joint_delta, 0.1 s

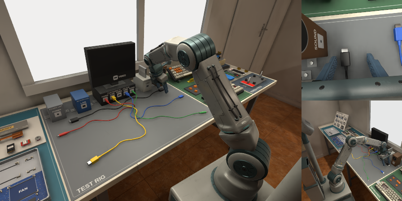R joints -22 37 -28 85 -8 59 87, 640 -56 24, 5 -40 -91, -99 -12 -1, 64. Torso joints 340. Camera -73 477 505, 71 -45 -54, -51 -86 4

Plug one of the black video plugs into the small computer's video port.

R500506501506501489503500
